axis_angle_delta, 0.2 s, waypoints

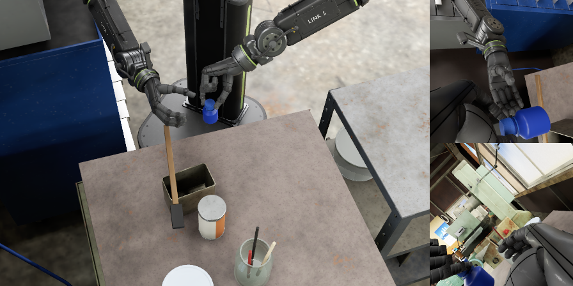R 449 196 309, -18 98 -1, 98 18 0, 55, tips 13 6 104, 18 73 105, 3 73 105, -10 75 102, -24 76 91. L 436 252 340, 73 8 -68, -9 100 2, 10, tips 13 -23 104, 13 -53 106, 6 -38 53, -8 -36 47, -19 -35 42. Camera 1146 614 1349, -50 -25 -83, -45 89 1

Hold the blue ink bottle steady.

right position: 0.0 0.1 0.1; gripper: 5.5; thumb: 0.0 0.0 0.0; index: 0.0 0.0 0.0; middle: 0.0 0.0 0.0; ring: 0.0 0.0 0.0; little: 0.0 0.0 0.0
left position: 0.0 0.0 0.0; gripper: 0.0; thumb: 0.1 -1.6 -0.4; index: 0.3 1.6 -0.6; middle: 0.0 0.0 0.0; ring: 0.0 0.0 0.0; little: 0.0 0.0 0.0
